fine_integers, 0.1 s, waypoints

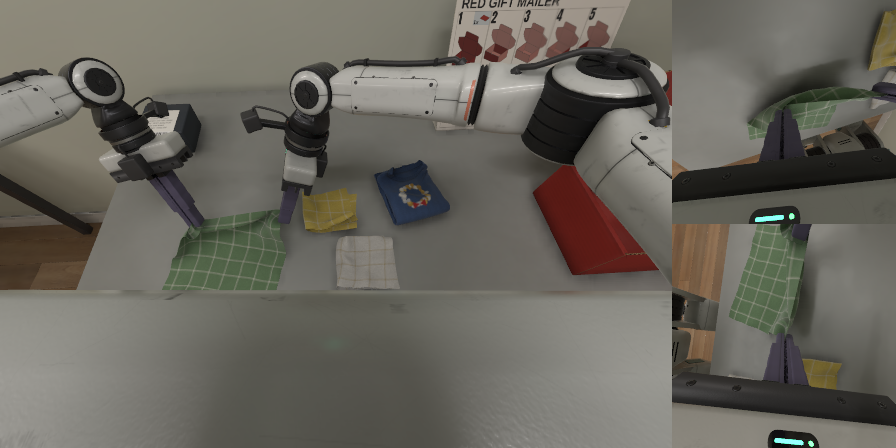R 410 105 84, -26 31 -92, 97 6 -25, 2. L 400 289 84, -37 -25 -90, 8 -97 23, 2. Base. Head 0 62. Camera 134 0 565, 47 0 -88, 0 -100 0
40961,10512,8392,-19087,-19510,-520,175,39991,28914,8357,28397,541,-5577,205,0,0,0,16,10824

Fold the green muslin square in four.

42754,10614,6994,-19180,-19646,102,10,41981,29116,6961,28802,31,-5915,126,-9,4,2,-114,10664
